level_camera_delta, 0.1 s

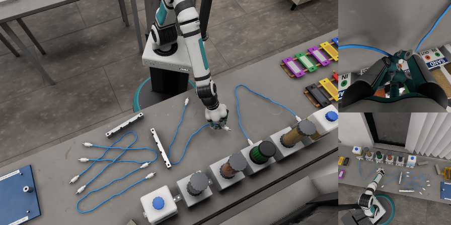R 257 1029 427, 41 87 -28, 72 -50 -49, 20, tips 0 23 109, 8 -1 143, -16 -17 82, 4 -6 127, -11 -2 144. Base. Camera 1097, 0 90 43, 100 0 0

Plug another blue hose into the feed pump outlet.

R516505487500519501510t500504491i484501489m503500511r508490483l512500493 B500500500
